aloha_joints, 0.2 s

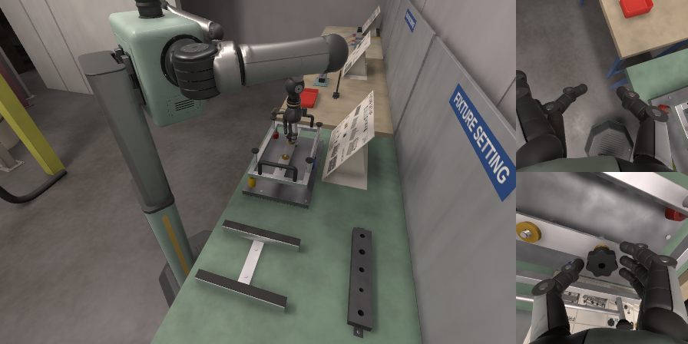R joints 93 21 -114 95 -67 -1 103, 518 -92 141, 3 0 -100, 49 87 1, 54, tips 0 -37 145, 23 34 146, 0 35 147, -23 34 146. L joints 103 67 -116 129 -63 -39 -109, 528 337 243, 57 14 -81, 26 -96 2, 44, tips 0 31 145, 23 -102 129, 0 -30 147, -23 -100 132. Torso joints 895. Base. Camera -150 -821 772, 41 63 -66, 83 -56 -2
[1.793, 1.166, -2.030, 2.247, -1.105, -0.688, -1.904, 0.35, 0.000, 0.031, 0.145, 0.023, -0.102, 0.129, 0.000, -0.030, 0.147, -0.023, -0.100, 0.132, 1.617, 0.365, -1.986, 1.664, -1.161, -0.021, 1.803, 0.43, 0.000, -0.037, 0.145, 0.023, 0.034, 0.146, 0.000, 0.035, 0.147, -0.023, 0.034, 0.146, 0.895, 0.000, 0.000, 0.000]

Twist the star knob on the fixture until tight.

[1.792, 1.167, -2.030, 2.247, -1.103, -0.689, -1.905, 0.35, 0.000, 0.031, 0.145, 0.023, -0.102, 0.129, 0.000, -0.030, 0.147, -0.023, -0.104, 0.128, 1.656, 0.355, -2.046, 1.673, -1.103, 0.013, 1.347, 0.42, 0.000, -0.036, 0.145, 0.023, 0.034, 0.146, 0.000, 0.035, 0.146, -0.023, 0.035, 0.146, 0.896, 0.000, 0.000, 0.000]
